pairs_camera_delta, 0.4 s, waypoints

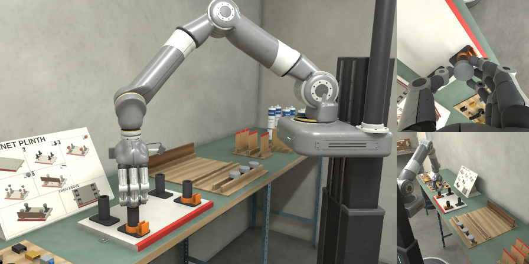R -197 193 1102, 0 98 18, 26 17 -95, 43, tips 0 -32 176, 30 20 176, 0 34 179, -30 21 176. Base. Camera 535, 1 -98 -20

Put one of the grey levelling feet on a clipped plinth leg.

position x=+1 y=+2 z=-1 rotation rx=-0.7 ry=+49.9 rz=+10.2 grip=-15 thumb thumb_x=+0 thumb_y=+12 thumb_z=-3 index index_x=+0 index_y=+0 index_z=+0 middle middle_x=+0 middle_y=-16 middle_z=-4 ring ring_x=+0 ring_y=+0 ring_z=+0 | base forward=+0 left=+0 turn_left=+0.0
